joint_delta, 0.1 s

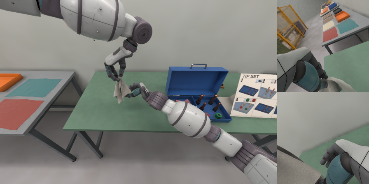R joints 57 34 -54 113 -164 44 -74, 723 65 142, 22 84 -50, 97 -26 0, 46, tips 22 25 153, 30 91 154, 6 92 154. L joints 141 22 -120 99 108 -105 172, 666 112 311, 1 0 -100, 28 -96 0, 0, tips 21 -47 154, 30 -62 155, 6 -60 154. Torso joints 480. Base. Head 0 44. Camera 198 0 646, 72 0 -69, 0 -100 0

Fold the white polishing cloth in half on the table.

R493488511495508502480501t499500500i500500500m500500500 Lt504473489i499518493m501507496 B500500500
